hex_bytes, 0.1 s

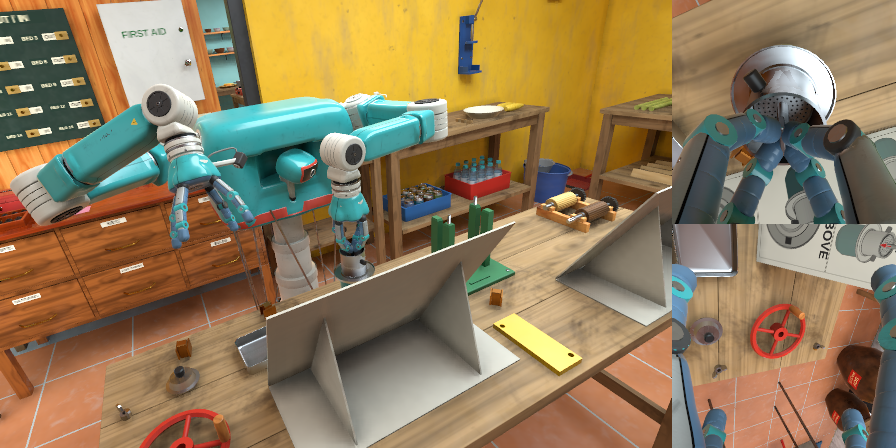R -240 264 575, 22 88 -41, -22 -37 -90, 126, tips 0 -73 123, 72 0 123, 0 72 123, -72 0 123. L -8 411 737, 0 100 1, 63 -1 77, 2, tips 0 7 122, 11 0 121, 0 -8 123, -8 0 122. Base. Camera 1358, -5 43 90, 99 11 0

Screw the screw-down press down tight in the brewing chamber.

800800800800800800000800800800800800800800800800800800800804801805800802807FFF80683383182D80D8198137AD8467BA80683A800800800
